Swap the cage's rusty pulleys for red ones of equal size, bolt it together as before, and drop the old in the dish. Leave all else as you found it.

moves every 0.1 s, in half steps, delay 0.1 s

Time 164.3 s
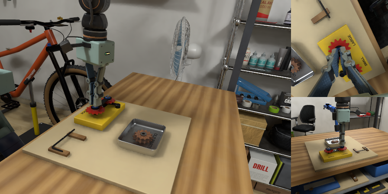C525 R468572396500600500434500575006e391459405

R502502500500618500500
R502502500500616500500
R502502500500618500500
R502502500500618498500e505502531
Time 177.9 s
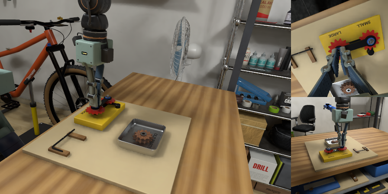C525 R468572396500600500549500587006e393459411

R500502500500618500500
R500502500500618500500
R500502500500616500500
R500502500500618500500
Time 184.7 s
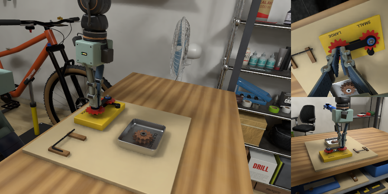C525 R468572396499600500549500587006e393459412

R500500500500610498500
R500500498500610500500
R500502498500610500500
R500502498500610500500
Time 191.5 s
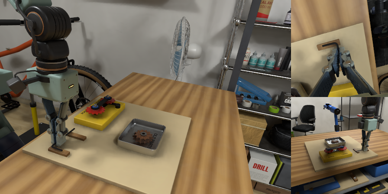C525 R451584363499600500406499533003e388460389

R489484505509500527500
R483490506514500538500
R481494508516500544500
R479494510516500544500
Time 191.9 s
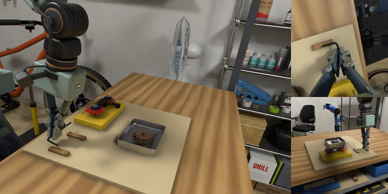C525 R448580364473596509409472531003e397467386

R479494510516500544500
R481498508512500537500
R487506505509500527500
R494512503506500517500
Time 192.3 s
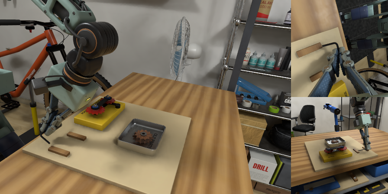C525 R445580366450585517420447528003e406476382

R500516500
R506512499500500500500
R510504497497500492500
R510496497494500483500
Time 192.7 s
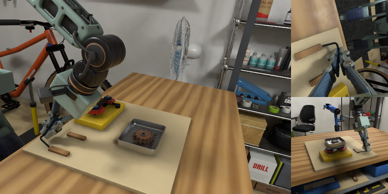C525 R445582366447583518422444527003e410481381

R511490495491500473500
R511490495489498469500
R506490497489500471500
R508490497489500471500
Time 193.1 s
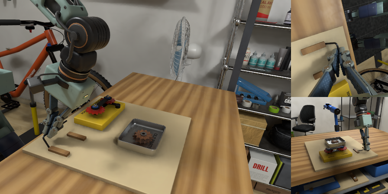C525 R446581365463592512413461530003e403473384

R511492495489498469500
R513492495489498467500
R513494495489500469500
R510496497489500471500
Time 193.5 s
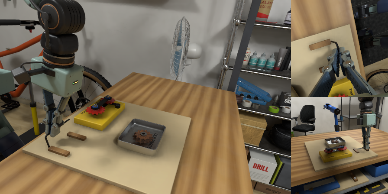C525 R448579365485599505407485532003e392463388

R508498499491500473500
R504496498492500479500
R498494500497500488500
R496488502500500498500
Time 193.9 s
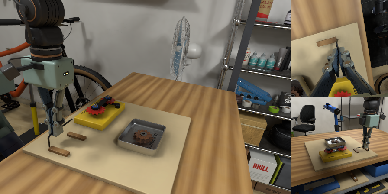C525 R449578364503600498406504533002e382456392

R500480500501500506500
R502480500503500508500
hold
hold
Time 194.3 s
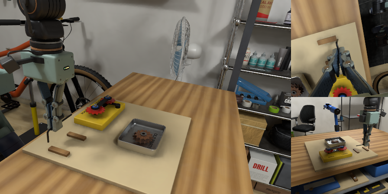C525 R449575364500600500406500533002e381456393

hold
R501488506500494500500
R506476519500486500500
R512464537500472500500
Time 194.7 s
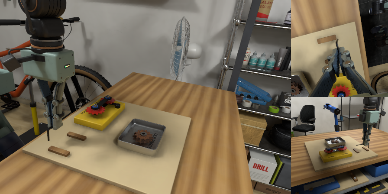C525 R450572366501600500404500528002e380455394

R518458556500458498500
R523452571500444496500
R526454581502434496500
R529470585502430496500
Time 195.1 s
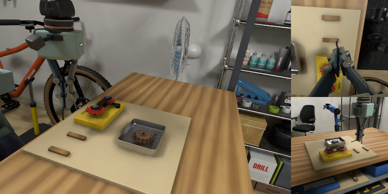C525 R454562381503600501401503487002e376453398

R529486585500426496500
R528496579498432496500
R525498567500442496500
R519500546500458496500
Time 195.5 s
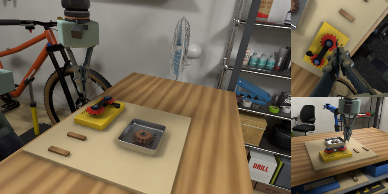C525 R460560398504600502420505440002e378453400

R511500529500472496500
R505500515
hold
R500502500502500500500
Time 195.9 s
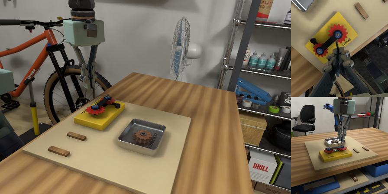C525 R462560402506600503428506431002e378453401

hold
R500500500
R500500498
R505508494500498500500
R507518491498496500500
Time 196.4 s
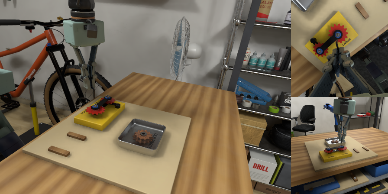C525 R462561402506600504428507431002e378453400

R505520490498496500500
R503516494
R502510498
R502508500
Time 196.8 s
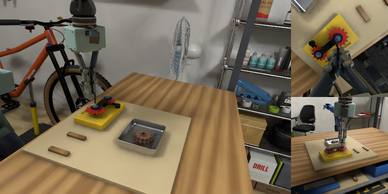C525 R463564400506600503430506429002e381454399

R500506502
R500508500
hold
hold
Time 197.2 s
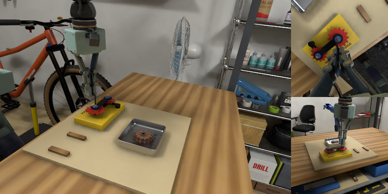C525 R463566401506600503430506429002e381455399

R504502502500518500500
R508502505500536500500
R508502505500540500500
R508502505500540500500
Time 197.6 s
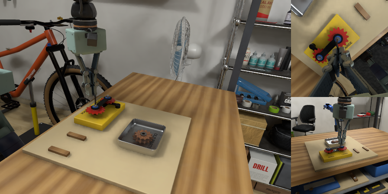C525 R464566401506600502421506438002e382455400

R508502505500540500500
R508502503500538500500
R508502503500536498500
R508502503498534498500
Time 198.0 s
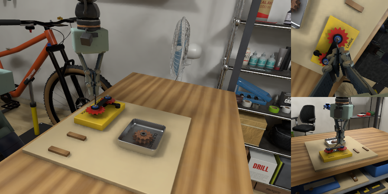C525 R465566402505600500408505462002e383455401

R508502503498530498500
R506502501500524500500
R504502500498516500500
hold
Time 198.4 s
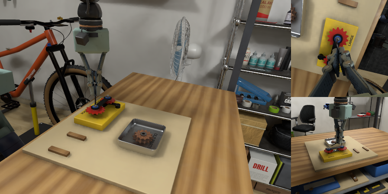C525 R466566403505600499402505481002e385455402

R502502500500506498500
hold
hold
R498500500500488500500
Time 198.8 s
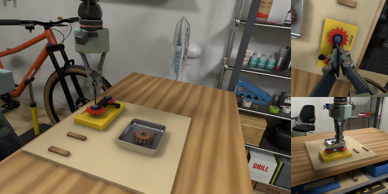C525 R467566403506600499402505481002e385455403

R494498499500470500500
R498484502502478504500
R505472509501498510500
R517478530499516508500
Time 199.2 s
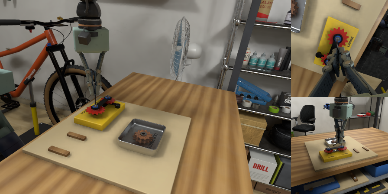C525 R466563403504600500405504469002e385456402

R525490551498530500500
R531494572498544496500e518506538
R536496582499552494500
R531500568499542494500
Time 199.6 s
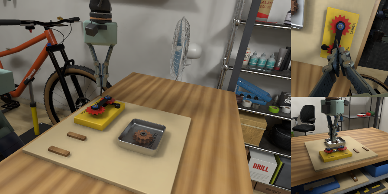C525 R471561413502600499401502489002e388457406

R520500542499528494500
R508498519500514496500
hold
R500500500
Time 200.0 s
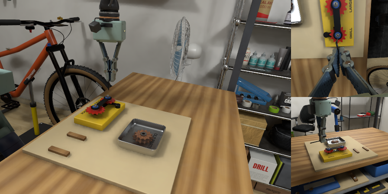C525 R475561424505600496401506513002e391458412

R500500500502500500500
hold
hold
R499510494
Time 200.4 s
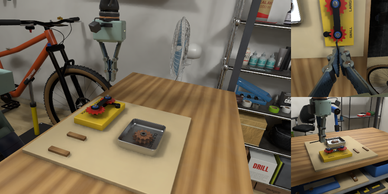C525 R475561424505600497401506513002e391458412

R497518488500498502500
R497518488
R499514494500498502500
R498510498
